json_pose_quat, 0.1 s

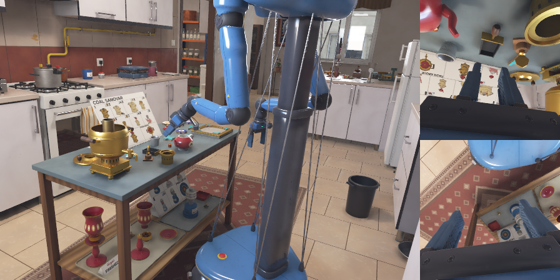R 207 -187 800, 5 0 -100, 0 100 0, 94. L 407 275 880, 56 34 -76, -52 86 0, 31. Base. Camera -896 1105 1330, 72 -62 -30, -64 -77 5
{"right": {"position": [0.207, -0.187, 0.800], "rotation": [0.027, 0.000, 1.000, -0.001], "gripper": 0.094}, "left": {"position": [0.407, 0.275, 0.880], "rotation": [0.334, -0.252, 0.904, 0.093], "gripper": 0.031}, "base": [0.000, 0.000, 0.000]}

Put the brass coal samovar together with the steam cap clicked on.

{"left": {"position": [0.410, 0.281, 0.853], "rotation": [0.330, -0.236, 0.910, 0.086]}}
